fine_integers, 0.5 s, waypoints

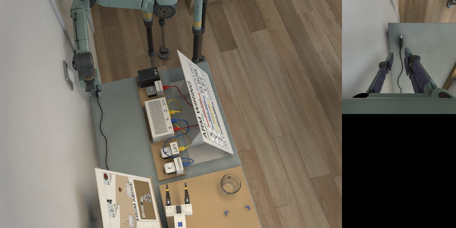R 685 -226 70, 3 -5 -100, -45 89 -5, 27. Base. Camera 1357 334 1504, -40 -12 -91, -23 97 -2
68542,-22617,6998,-7253,30405,-815,2706,0,0,0

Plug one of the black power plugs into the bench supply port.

67371,-22912,1989,-7128,30582,19,2707,8,5,-1
